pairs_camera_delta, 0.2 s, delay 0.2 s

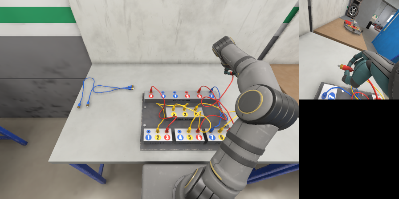R 408 -122 683, 10 35 93, 95 24 -20, 3, tips 14 27 90, 17 48 92, 5 38 53. Base. Head 0 50. Camera 652, 0 -64 -77

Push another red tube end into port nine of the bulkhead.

position x=-41 y=-6 z=+3 rotation rx=-11.5 ry=-8.7 rz=-7.1 grip=-3 thumb thumb_x=+1 thumb_y=+6 thumb_z=-2 index index_x=+0 index_y=-6 index_z=-3 middle middle_x=+0 middle_y=+0 middle_z=+0 | base forward=+0 left=+0 turn_left=+0.0
